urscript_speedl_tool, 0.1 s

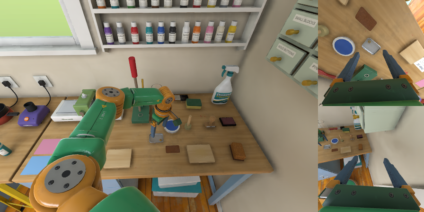R 375 199 -59, 26 64 73, 95 -3 -31, 80. L -2 547 398, -11 99 7, -66 -2 -75, 72. Camera 637, 0 70 72, 100 0 0

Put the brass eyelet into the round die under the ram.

speedl(in_tool([0.000, 0.000, 0.000, 0.00, 0.00, 0.00]), a=5) # right
rq_move(0) # right
speedl(in_tool([0.021, -0.017, 0.138, 0.05, -0.02, 0.03]), a=5) # left
rq_move(123) # left
